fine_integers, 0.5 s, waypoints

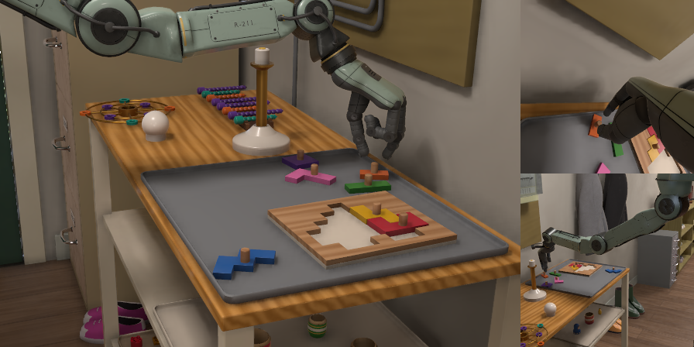R 820 -325 60, 0 0 -100, 61 -79 0, 11, tips 19 35 149, 21 77 151, 8 53 89, -13 48 80. Camera -84 -1263 478, 54 77 -34, 82 -57 1
82024,-32454,6011,29713,10149,28,1052,1921,3522,14887,2079,7703,15068,824,5264,8949,-1348,4835,7957

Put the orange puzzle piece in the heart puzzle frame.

82016,-32431,4623,29711,10150,31,1050,1923,3482,14886,2075,7736,15067,822,5268,8964,-1350,4837,7888
